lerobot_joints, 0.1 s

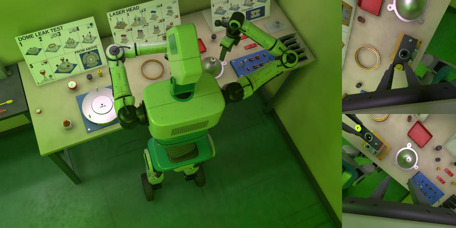R joints 116 76 -88 122 -69 109 -169, 329 -334 1111, 0 0 -100, 63 -78 0, 62. L joints 95 2 -88 100 -84 92 45, 336 -69 1005, 0 0 -100, -80 -60 0, 35. Torso joints 398. Base. Camera -540 285 2506, 39 -16 -91, -28 -96 5
{"right_j1.pos": 116.2, "right_j2.pos": 76.1, "right_j3.pos": -88.2, "right_j4.pos": 122.4, "right_j5.pos": -69.2, "right_j6.pos": 109.2, "right_j7.pos": -168.8, "right_grip.pos": 48, "left_j1.pos": 95.4, "left_j2.pos": 1.8, "left_j3.pos": -87.5, "left_j4.pos": 99.8, "left_j5.pos": -84.1, "left_j6.pos": 91.6, "left_j7.pos": 45.0, "left_grip.pos": 27, "t1.pos": 398.2, "forward.pos": 0.0, "left.pos": 0.0, "turn_left.pos": 0.0}

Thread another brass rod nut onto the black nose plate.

{"right_j1.pos": 116.0, "right_j2.pos": 76.2, "right_j3.pos": -88.3, "right_j4.pos": 122.2, "right_j5.pos": -69.5, "right_j6.pos": 109.1, "right_j7.pos": -168.8, "right_grip.pos": 30, "left_j1.pos": 95.6, "left_j2.pos": 1.8, "left_j3.pos": -87.4, "left_j4.pos": 99.7, "left_j5.pos": -83.9, "left_j6.pos": 91.8, "left_j7.pos": 45.0, "left_grip.pos": 27, "t1.pos": 398.2, "forward.pos": 0.0, "left.pos": 0.0, "turn_left.pos": 0.0}
